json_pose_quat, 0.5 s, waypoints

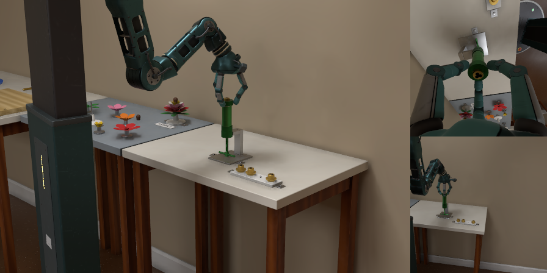R 451 23 202, -1 0 -100, -88 48 1, 41, tips 0 -29 152, 24 14 153, -25 14 152. Base. Camera -654 -1651 663, 50 82 -28, 85 -52 -1
{"arm": {"position": [0.451, 0.023, 0.202], "rotation": [0.004, 0.508, -0.861, -0.001], "gripper": 0.041, "thumb": [0.000, -0.029, 0.152], "index": [0.024, 0.014, 0.153], "middle": [-0.025, 0.014, 0.152]}, "base": [0.000, 0.000, 0.000]}

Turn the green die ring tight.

{"arm": {"position": [0.451, 0.022, 0.202], "rotation": [0.001, 0.551, -0.834, -0.002], "gripper": 0.020, "thumb": [0.000, -0.016, 0.148], "index": [0.007, 0.004, 0.146], "middle": [-0.009, 0.005, 0.146]}}
